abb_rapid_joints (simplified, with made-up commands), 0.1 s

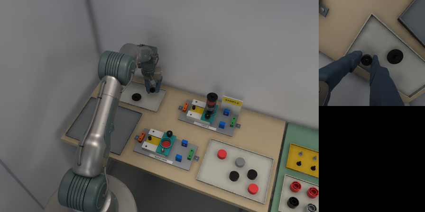R joints -17 57 74 0 49 -15, 675 204 48, 0 0 -100, -54 84 0, 27. Torso joints 249. Base. Camera -148 -421 1261, 50 35 -79, 55 -84 -2
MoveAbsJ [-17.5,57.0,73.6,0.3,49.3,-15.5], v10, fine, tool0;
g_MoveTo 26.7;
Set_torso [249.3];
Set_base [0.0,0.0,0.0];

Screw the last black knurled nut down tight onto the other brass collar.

MoveAbsJ [-15.4,49.5,85.2,0.1,45.5,-32.9], v500, fine, tool0;
g_MoveTo 0.5;
Set_base [0.2,0.1,0.0];
